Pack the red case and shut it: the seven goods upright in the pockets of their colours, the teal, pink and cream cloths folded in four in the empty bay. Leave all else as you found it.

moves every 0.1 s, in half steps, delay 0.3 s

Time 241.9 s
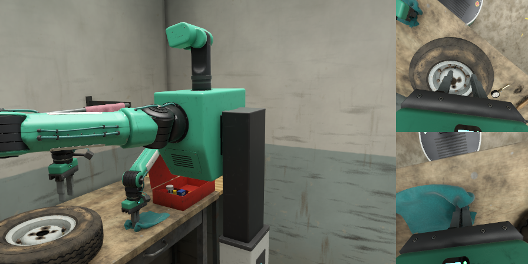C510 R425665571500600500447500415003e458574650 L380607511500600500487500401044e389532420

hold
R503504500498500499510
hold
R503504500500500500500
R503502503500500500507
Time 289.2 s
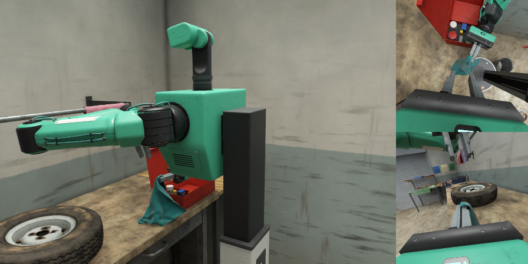C510 R451618592428503431431500572002e563582677 L437590583522591535585500447033e365550493

R507488529507480495500 L484548469531500481500e549540375
R509488533509476495500 L487554472529502483503
R510486536511474493500 L488556470528502481500
R511484534509474492500 L491556470528500481500
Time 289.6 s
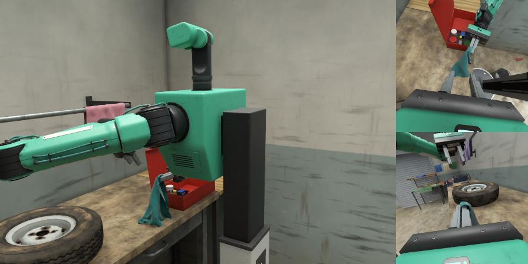C510 R451617592430505429429500570002e561577680 L430592570532579552585500447037e371559456

R511484534509472492500 L490556468529500483500
R510482532511474493500 L488556470531500481503
R508484525515482491500 L487554472529500483500
R505484517519488489500 L489552473528500484500
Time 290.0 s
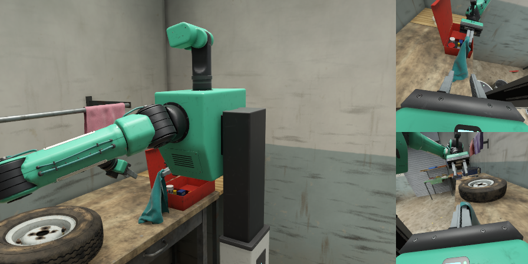C510 R453614600444513418418499557002e556564686 L427604564543560567584500446040e382565435

R502482510522492489500 L492540475523500488500
R501482506524496489500e488458508 L494526482518500491500
R499482504527498489500 L498512490509500495500
R499482504527498489500
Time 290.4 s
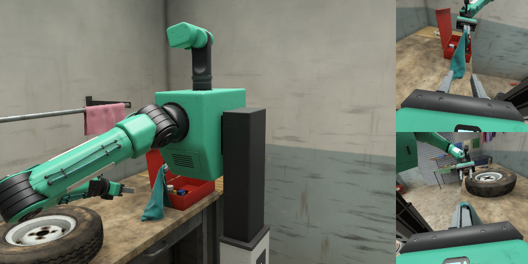C510 R454611607459525412410500543002e554556688 L424617558549537579585500447043e393573424

R502480504526498487500 L503500500
R502480504524498489500
R500480503524498489500
R500480503527498489500
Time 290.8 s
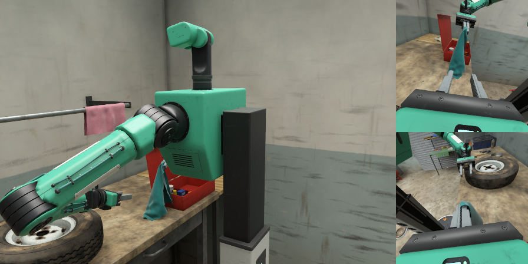C510 R454608608464544418408500540002e552547690 L422622555551526582585500447043e398577422

R499478504527498489500e468454505
R500478503526498487500
R498476499526498487500
R497472495527500489500
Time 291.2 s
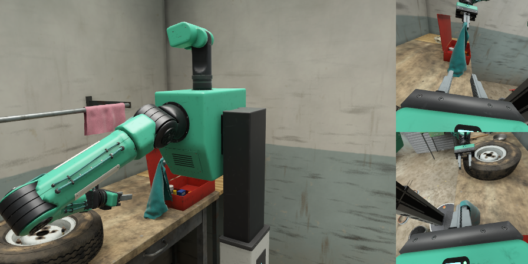C510 R454603610470564430408500539002e548539691 L423622555551526582585500447043e398577422

R495468491527502489500
R494464485524504489500
R493464484524504489500
R493464484526504487500
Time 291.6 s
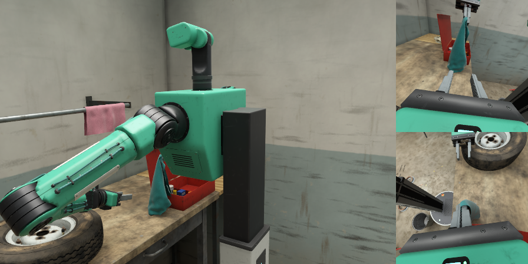C510 R453599610476578442408501538002e540529691 L423622555551526582585500447043e397577422

R491464485526504487500e427430479
R493462484524504489500e430428472
R491462482524504489500
R491462482526504487500
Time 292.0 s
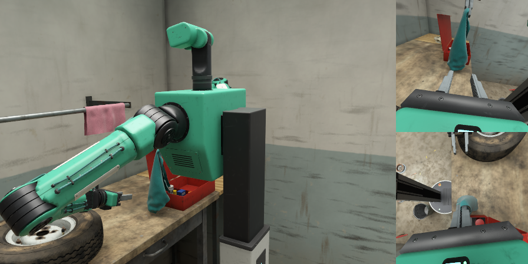C510 R451590607483591462409501542002e526517689 L423622555551526582585500447043e397577422

R491464480526506487500
R489464478524508489500
R488464480523510488500
R489464478521510486500
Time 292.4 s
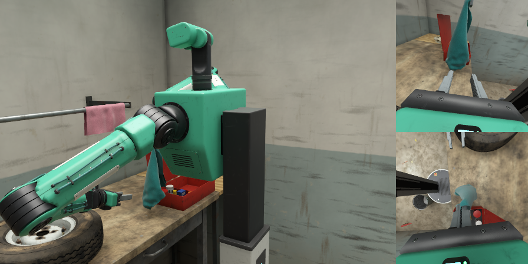C510 R449582604491598480411501545002e511501682 L423622555551526582585500447043e397577422

R492470481516508490500
R496478486512506494500
R501488496
R503496500503500500500e495492491
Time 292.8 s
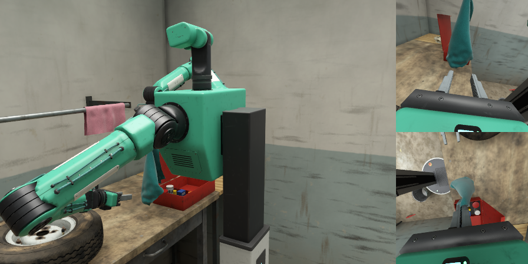C510 R446576599498600497414500550002e497488670 L422622555551526582585500447043e397577422

R503500503500500500500e497496495
hold
hold
hold
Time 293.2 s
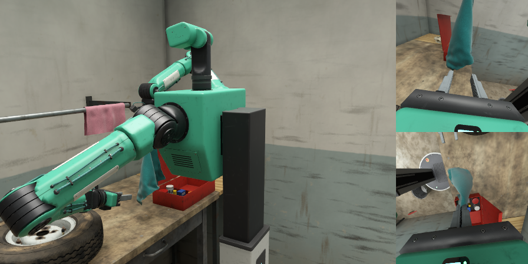C510 R445572597503600505415500553002e494484665 L422622555551526582585500447043e397577422

hold
R504498501
hold
hold
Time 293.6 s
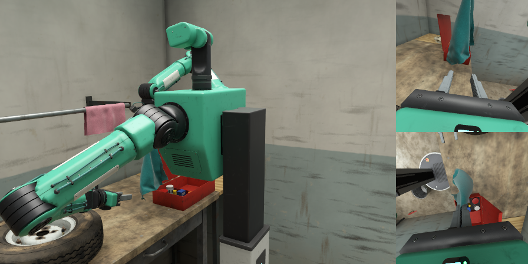C510 R445572597503600505416500554002e493483665 L422622555551526582585500447043e397577422

hold
hold
hold
R505498504 L506498502
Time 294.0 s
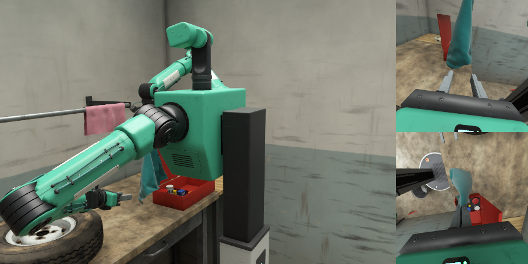C510 R445572597503600504415500553002e493483665 L422622555551526582585500447043e397577422

L506498505
R505500504
hold
hold
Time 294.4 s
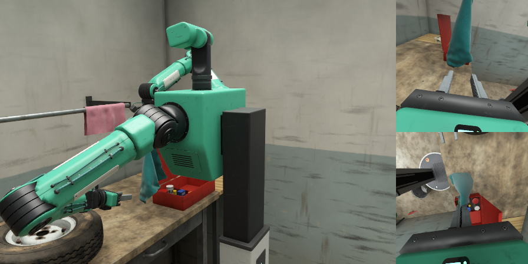C510 R445572597503600504415500553002e494483666 L423622555551526582585500447043e397577422

R503498500
hold
hold
hold
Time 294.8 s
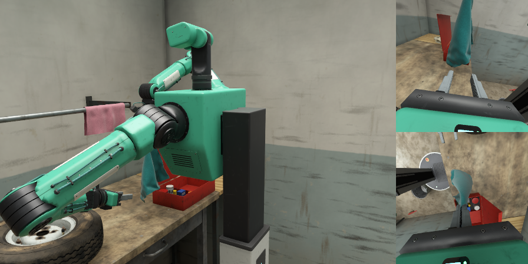C510 R445572598503600504415500553002e494483666 L423622555551526582585500447043e397577422

hold
hold
hold
hold
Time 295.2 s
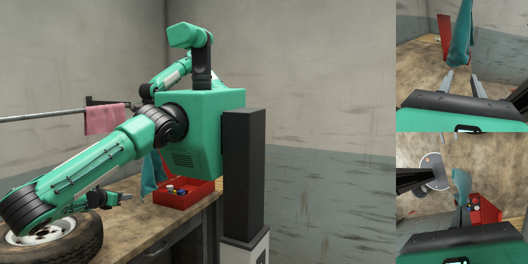C510 R445572598503600504415500553002e494483666 L423622555551526582585500447043e397577422

hold
hold
hold
hold
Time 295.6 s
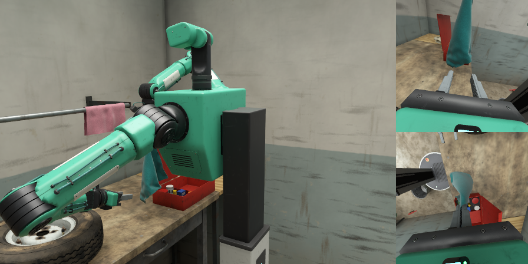C510 R445572598503600504415500553002e494483666 L423622555551526582585500447043e397577422

hold
hold
hold
hold
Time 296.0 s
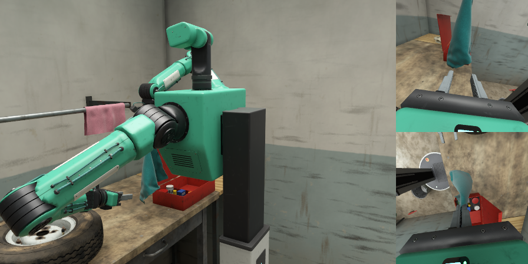C510 R445572598503600504415500553002e494483666 L423622555551526582585500447043e397577422

hold
hold
hold
hold
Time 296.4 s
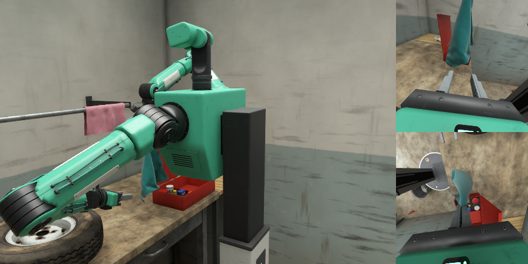C510 R445572598503600504415500553002e494483666 L423622555551526582585500447043e397577422

hold
hold
hold
hold
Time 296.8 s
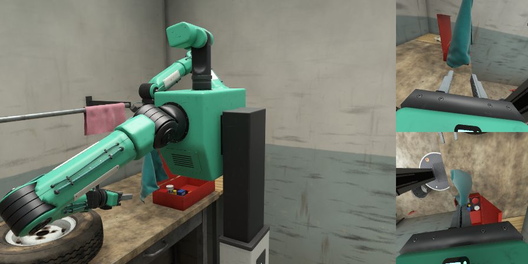C510 R445572598503600504415500553002e494483666 L423622555551526582585500447043e397577422

hold
hold
hold
hold
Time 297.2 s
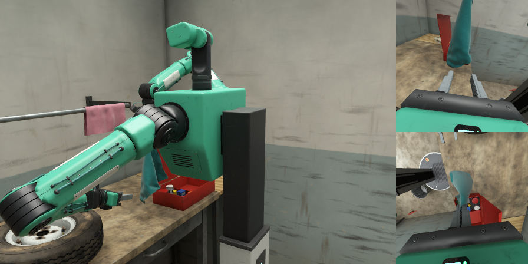C510 R445572598503600504415500553002e494483666 L423622555551526582585500447043e397577422

hold
hold
hold
hold
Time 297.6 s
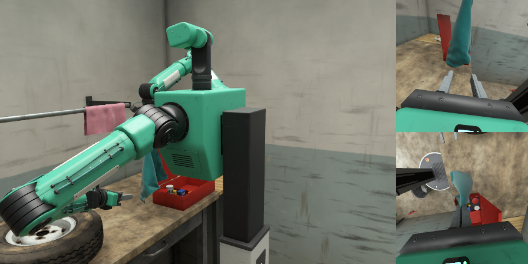C510 R445572598503600504415500553002e494483666 L423622555551526582585500447043e397577422

hold
hold
R500498500500492500500
R497498500501482498500
R497498500501474498500
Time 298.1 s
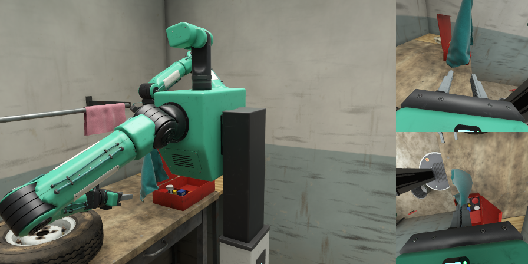C510 R445572598503600504415500553002e494483666 L423622555551526582585500447043e397577422

R496498499502468501500
R494498501502466501500
R494496501501464498500
R494496501501464498500e491506498
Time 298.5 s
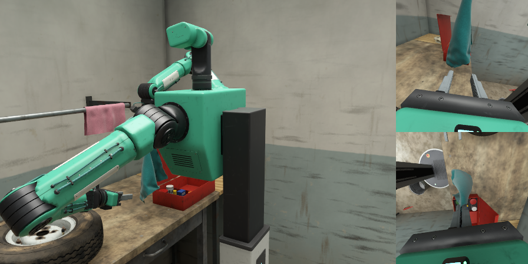C510 R444572598503600505411500546002e493485666 L423622555551526582585500447043e397577422

R493498499503464500500
R493498499504464501500
R494498501504464501500
R494498501504464501500
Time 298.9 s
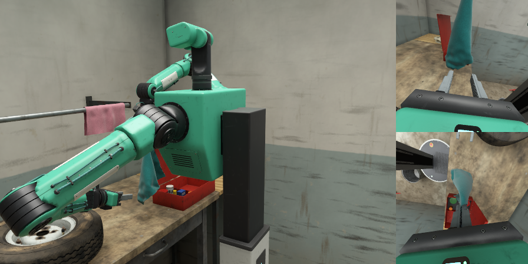C510 R442571598502600507402501518002e491486666 L423622555551526582585500447043e397577422

R494498501504466501500
R494496501504466501500
R494496501504464501500e496502499
R494498501506464502500
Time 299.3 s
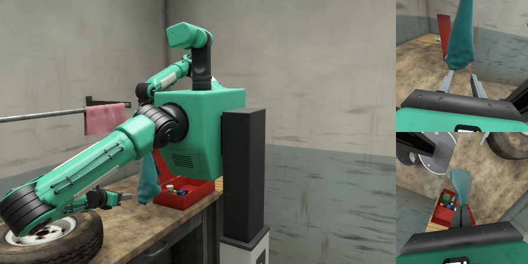C510 R440571597499599510400500493002e489488666 L423622555551526582585500447043e397577422

R494498501506466505500
R494498501506466505500
R494498501506466505500
R494498501506464505500
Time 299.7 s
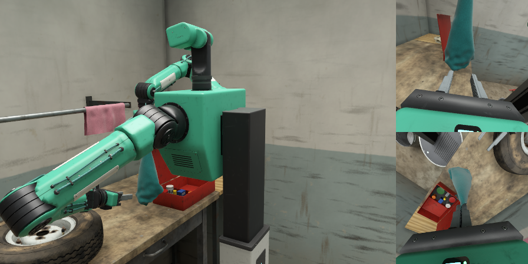C510 R438571597495599514407500464002e487488666 L423622555551526582585500447043e397578422

R494498501506464505500
R494498501506466505500e502500501
R494498501506466505500
R494496501507466508500
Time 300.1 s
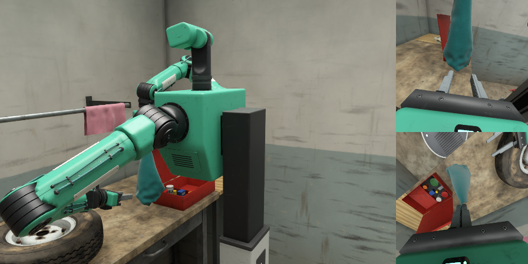C510 R436571597487598516419499441002e487490666 L423622555551526582585500447043e397578422

R494496501505466509500
R496498502505466509500
R496498502505466509500
R496498499505466509500
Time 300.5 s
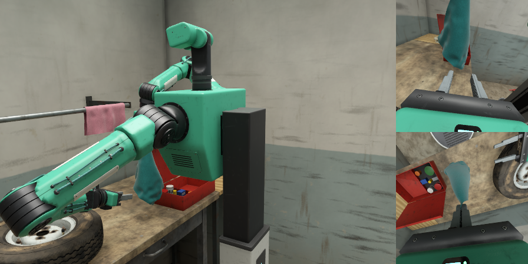C510 R434571597479596516437500422002e487490667 L423622555551526582585500447043e397577422

R496498499505468509500e514506511
R494498501506468512500
R494498501502468514500
R494498501502466514500
